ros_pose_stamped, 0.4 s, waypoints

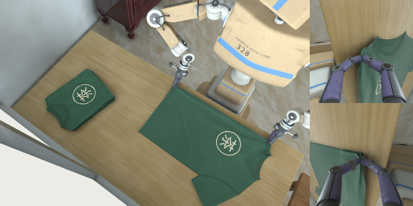R 268 -308 808, 42 0 -91, -91 0 -42, 1, tips 0 -10 144, 0 7 144. L 269 320 808, 42 0 -91, 91 0 42, 0, tips 0 10 144, 0 -7 144. Base. Camera 906 -40 2117, -33 -22 -92, -56 83 1
right_pose: {position: {x: 0.2677, y: -0.3079, z: 0.8079}, orientation: {x: -0.689, y: 0.692, z: -0.155, w: 0.152}}
right_gripper: {position: 0.0006}
right_thumb: {thumb_x: 0.0000, thumb_y: -0.0101, thumb_z: 0.1444}
right_index: {index_x: 0.0000, index_y: 0.0070, index_z: 0.1444}
left_pose: {position: {x: 0.2695, y: 0.3198, z: 0.8077}, orientation: {x: 0.692, y: 0.688, z: 0.152, w: 0.154}}
left_gripper: {position: 0.0003}
left_thumb: {thumb_x: 0.0000, thumb_y: 0.0097, thumb_z: 0.1442}
left_index: {index_x: 0.0000, index_y: -0.0072, index_z: 0.1437}
base: {forward: 0.0000, left: 0.0000, turn_left: 0.000}

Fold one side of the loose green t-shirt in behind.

right_pose: {position: {x: 0.2955, y: -0.3133, z: 0.8279}, orientation: {x: -0.688, y: 0.693, z: -0.152, w: 0.153}}
right_gripper: {position: 0.0000}
right_thumb: {thumb_x: 0.0000, thumb_y: 0.0102, thumb_z: 0.1334}
right_index: {index_x: 0.0000, index_y: -0.0216, index_z: 0.1267}
left_pose: {position: {x: 0.3055, y: 0.3201, z: 0.8277}, orientation: {x: 0.693, y: 0.689, z: 0.149, w: 0.151}}
left_gripper: {position: 0.0000}
left_thumb: {thumb_x: 0.0000, thumb_y: -0.0100, thumb_z: 0.1338}
left_index: {index_x: 0.0000, index_y: 0.0207, index_z: 0.1268}
base: {forward: 0.0005, left: 0.0000, turn_left: 0.000}
